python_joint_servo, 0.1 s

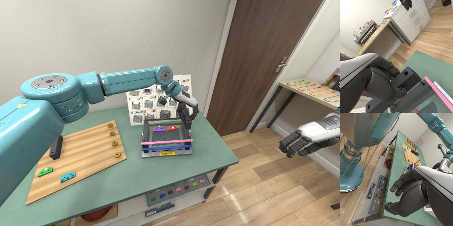R joints 83 82 -68 102 125 -87 -71, 383 -369 232, 0 0 -100, -3 100 0, 26, tips 16 26 125, 24 67 126, 6 68 126. L joints 102 12 -97 66 116 -53 -34, 554 -42 203, 1 -1 -100, -16 99 -1, 19, tips 15 -30 124, 24 -64 126, 7 -64 125. Torso joints 311. Base. Head 4 39. Camera 153 5 557, 77 6 -63, 7 -100 0
right.servo_j([1.454, 1.432, -1.182, 1.774, 2.181, -1.518, -1.235])
right.gripper.move(0.026)
right.move_thumb(0.016, 0.026, 0.125)
right.move_index(0.024, 0.067, 0.126)
right.move_middle(0.006, 0.068, 0.126)
left.servo_j([1.775, 0.207, -1.690, 1.159, 2.031, -0.931, -0.594])
left.gripper.move(0.019)
left.move_thumb(0.015, -0.030, 0.124)
left.move_index(0.024, -0.064, 0.126)
left.move_middle(0.007, -0.064, 0.125)
torso.move(0.311)
base.move(0.000, 0.000, 0.000)
head.move(0.072, 0.688)

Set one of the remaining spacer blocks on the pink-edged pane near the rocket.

right.servo_j([1.453, 1.432, -1.183, 1.774, 2.181, -1.516, -1.235])
left.servo_j([1.767, 0.176, -1.683, 1.132, 2.025, -0.931, -0.598])
left.gripper.move(0.004)
left.move_thumb(0.017, -0.050, 0.118)
left.move_index(0.023, -0.054, 0.123)
left.move_middle(0.006, -0.055, 0.122)
head.move(0.073, 0.688)
